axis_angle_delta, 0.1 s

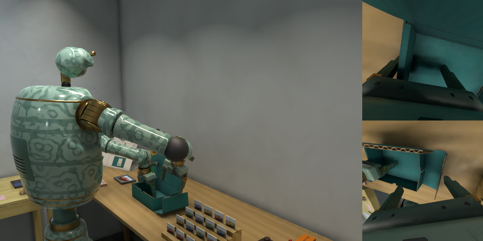R 428 -218 895, 1 34 -94, 15 -93 -33, 104. L 475 10 777, 17 -1 -99, -18 -98 -2, 99. Base. Camera -571 -1319 1459, 69 71 -17, 72 -70 -1

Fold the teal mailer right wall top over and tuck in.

right position: 0.1 -0.5 0.0; rotation: 0.26 0.15 -0.95 8.9; gripper: 10.9
left position: -0.1 0.0 -0.8; rotation: 0.98 -0.21 0.07 1.5; gripper: 10.0
base: 0.0 0.0 0.0
